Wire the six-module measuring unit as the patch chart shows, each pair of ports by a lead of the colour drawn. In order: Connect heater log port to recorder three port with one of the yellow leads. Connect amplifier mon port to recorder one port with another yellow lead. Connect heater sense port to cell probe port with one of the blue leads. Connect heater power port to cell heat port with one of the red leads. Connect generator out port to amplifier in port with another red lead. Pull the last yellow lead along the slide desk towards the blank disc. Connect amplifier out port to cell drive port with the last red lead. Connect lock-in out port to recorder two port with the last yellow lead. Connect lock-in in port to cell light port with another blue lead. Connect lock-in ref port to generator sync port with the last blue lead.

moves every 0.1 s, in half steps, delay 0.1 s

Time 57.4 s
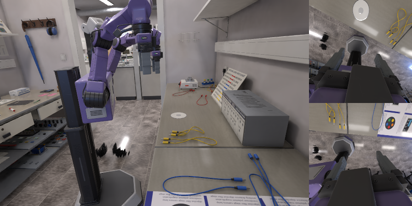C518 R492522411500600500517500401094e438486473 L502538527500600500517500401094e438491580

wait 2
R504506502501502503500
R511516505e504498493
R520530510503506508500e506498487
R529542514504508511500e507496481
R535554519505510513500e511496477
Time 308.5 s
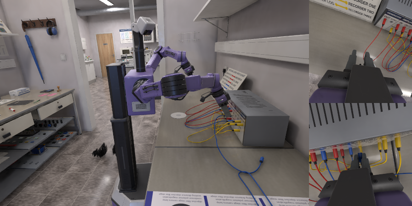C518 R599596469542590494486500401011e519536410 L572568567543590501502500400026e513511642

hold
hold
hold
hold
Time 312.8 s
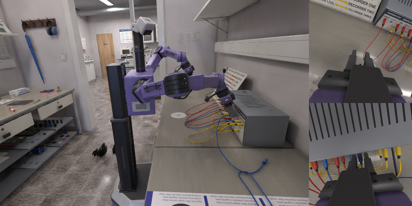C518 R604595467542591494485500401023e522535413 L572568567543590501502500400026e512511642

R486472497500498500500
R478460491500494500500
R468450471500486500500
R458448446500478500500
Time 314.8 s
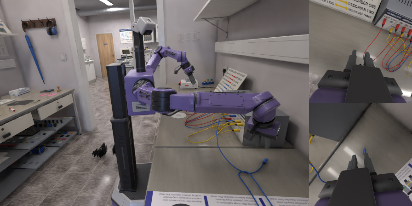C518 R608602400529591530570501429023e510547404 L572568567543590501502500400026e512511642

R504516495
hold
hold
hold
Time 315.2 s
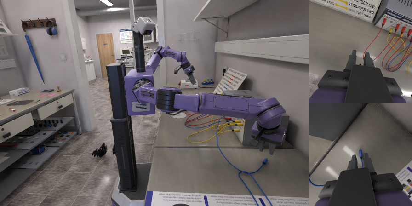C518 R609605398529591530571500430023e513547405 L572568567543590501502500400026e512511642

hold
R501506503
R503516504501502498500
R504532506501504498500
R505542507501508498500
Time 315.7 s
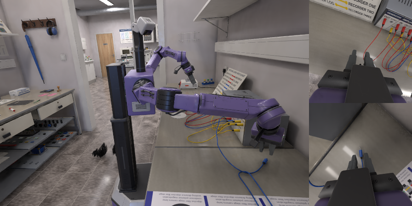C518 R610606398529591530571500430023e513548405 L572568567543590501502500400026e512511642

R505548509
R505550509500506500500
R504544506500504500500
R501536503
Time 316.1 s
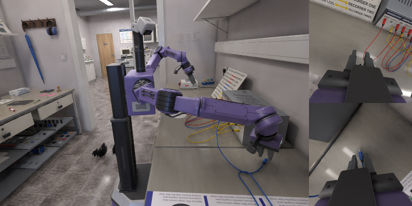C518 R611615400531591529568500427023e514550405 L572568567543590501502500400026e512511642

R500526500
R500516500
R500510500
R500504500500500500477
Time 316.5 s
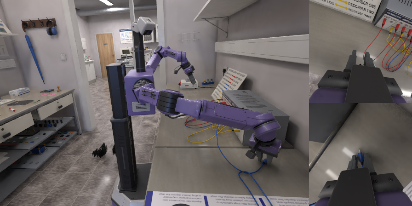C518 R611619400531591529568500426023e514550405 L572568567543590501502500400026e512511642

hold
hold
hold
hold
hold
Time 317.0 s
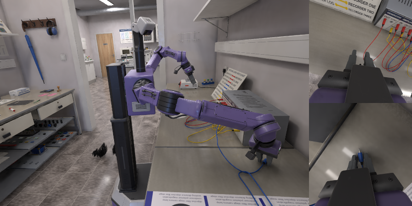C518 R611620400531591529568500426015e514550405 L572568567543590501502500400026e512511642

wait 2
R500498500
R500492500
R500482500
R496466503
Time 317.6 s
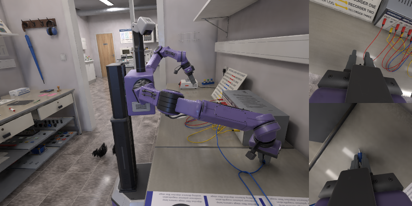C518 R611619400531591529568500426011e514550405 L572568567543590501502500400026e512511642

R490448506500502500500
R477426511500504500500
R463408520502506501500
R448392528502506501500
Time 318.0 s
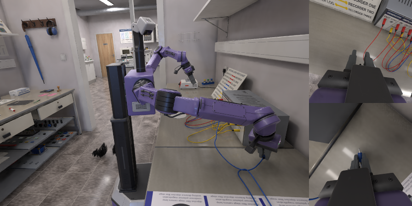C518 R609612401532591528567500426011e511549404 L572568567543590501502500400026e512511642

R437382538502508501500
R428376543500510500500
R424374545500512500500
R425382553499514502500
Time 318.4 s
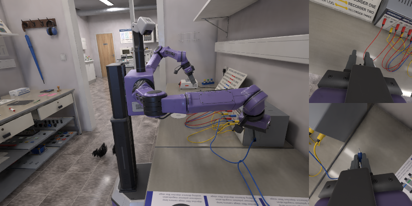C518 R598590407534590527563499422011e495552399 L572568567543590501502500400026e513511642

R429394563501518503500
R438416581501524503500
R451436601502530501500
R468458620502538501500
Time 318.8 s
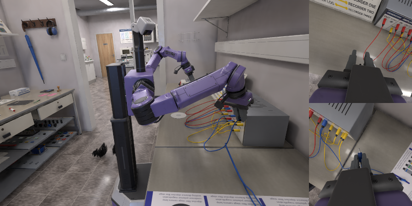C518 R588575416536590523555499417011e490556398 L572568567543590501502500400026e513511642

R482472636502544501500
R499478644502546501500
R511476646502548501500
R523474645502546501500e577408524
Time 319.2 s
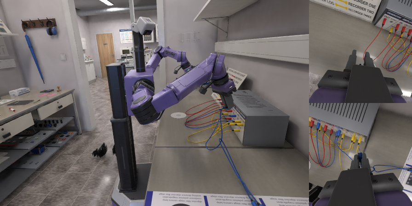C518 R584568440541590513530500405011e494550399 L572568567543590501502501400026e513511642

R528478643502544501500e589402537
R530496635502538501500
R531520622501534498500
R530556602501530498500
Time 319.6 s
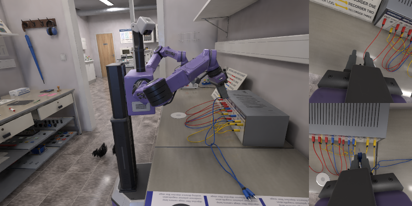C518 R589565463542591502506500400011e508534406 L572568567543590501502501400026e513511642

R530586584501526498500
R526608562503522499500
R524614543502516501500e555506529
R521606526502510501500
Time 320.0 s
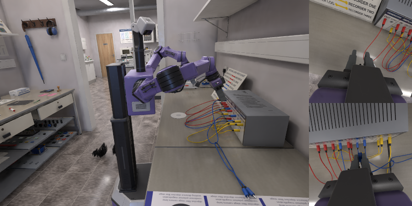C518 R593579476542590496490500400011e519529413 L572568567543590501502500400026e513511642

R517590515500506500500
R517566506
R517542502
R517522497
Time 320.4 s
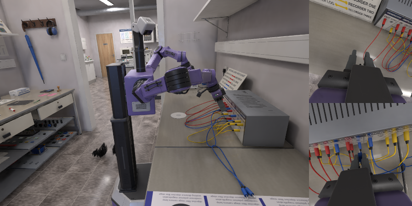C518 R596593479542591494486500401011e524532415 L572568567543590501502500400026e512511642

R517510497
R514504498
R512502499
R509500500
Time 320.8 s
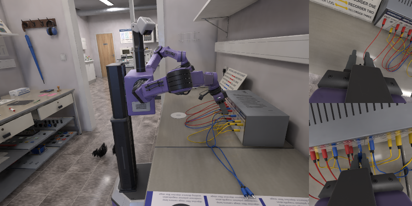C518 R599596478542591494486500401011e525532416 L572568567543590501502500400026e512511642

hold
R503500499
hold
hold
R505500498502500501500
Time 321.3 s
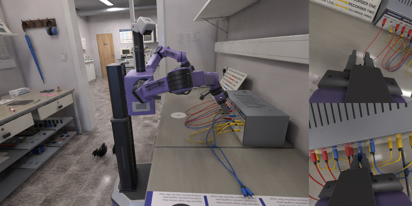C518 R600596478542590494486500401011e526532416 L572568567543590501502500400026e512511642

R510500498501502503500
R514500498
R514500498
R514500498
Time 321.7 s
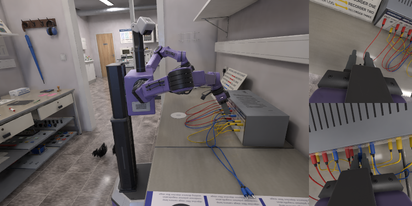C518 R602596478541591494486500401011e527532417 L572568567543590501502500400026e512511642

R512498497
R512498497
R512500497
hold
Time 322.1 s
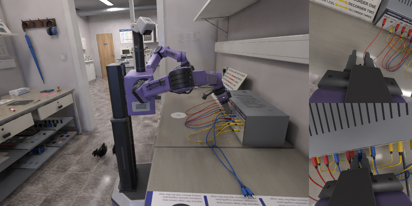C518 R603596478541591494486500401011e527532418 L572568567543590501502500400026e512511642

hold
hold
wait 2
R511500496
R517500497e506508501
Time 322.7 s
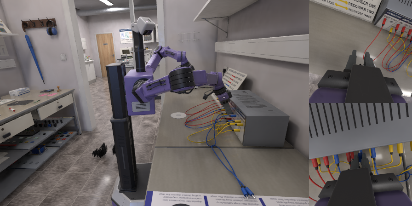C518 R604596478541591494486500401011e528532418 L572568567543590501502500400026e512511642

R522500495
R525500494
R528500494
R529500494
